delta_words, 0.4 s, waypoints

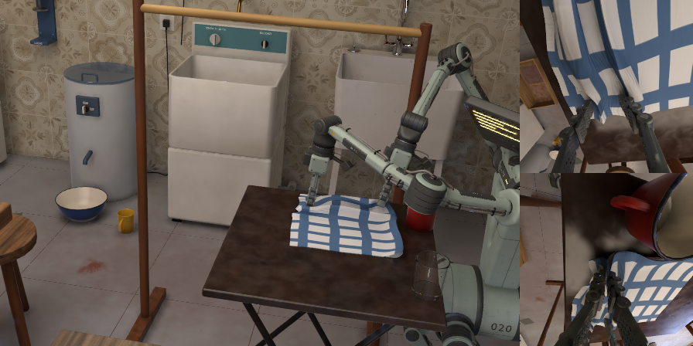R 404 845 1680, -27 95 -15, -17 -20 -97, 4. L 198 862 1694, -10 99 9, -16 7 -98, 53. Camera 1664, 2 42 91, 100 -6 0

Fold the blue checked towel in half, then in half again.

R right 0 open 2 L right 1 down 5 away 8 tipaway 1 open 16
